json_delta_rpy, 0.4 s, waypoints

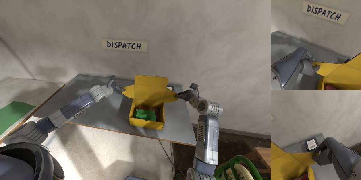R 613 -179 223, 44 62 -65, 82 -57 0, 0, tips 14 38 124, 17 51 126, 7 45 65, -10 42 57, -22 41 52. L 615 189 222, 44 -62 -65, -82 -57 0, 0, tips 14 -38 124, 16 -52 126, 7 -44 64, -10 -42 57, -21 -41 52. Base. Head 10 42. Camera 117 15 686, 73 13 -67, 17 -98 0

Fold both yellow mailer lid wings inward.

{"right": {"position": {"x": -9.7, "y": 6.0, "z": -0.3}, "rotation": {"roll": 1.7, "pitch": -1.0, "yaw": -3.8}, "grip": 0.01, "thumb": {"thumb_x": 3.9, "thumb_y": 8.2, "thumb_z": -2.0}, "index": {"index_x": 0.9, "index_y": -7.6, "index_z": -2.9}, "middle": {"middle_x": 0.0, "middle_y": -0.8, "middle_z": 0.5}, "ring": {"ring_x": 0.3, "ring_y": -0.1, "ring_z": 0.1}, "little": {"little_x": 0.7, "little_y": 0.1, "little_z": 0.8}}, "left": {"position": {"x": -10.4, "y": -6.4, "z": -0.3}, "rotation": {"roll": -1.7, "pitch": -1.1, "yaw": 4.1}, "thumb": {"thumb_x": 2.4, "thumb_y": -5.7, "thumb_z": -1.7}, "index": {"index_x": 0.9, "index_y": 7.7, "index_z": -2.7}, "middle": {"middle_x": 0.0, "middle_y": -0.1, "middle_z": 0.0}, "ring": {"ring_x": -0.3, "ring_y": 0.6, "ring_z": 0.2}, "little": {"little_x": 0.5, "little_y": 0.4, "little_z": 0.5}}, "base": {"forward": 0.1, "left": 0.1, "turn_left": 0.0}}
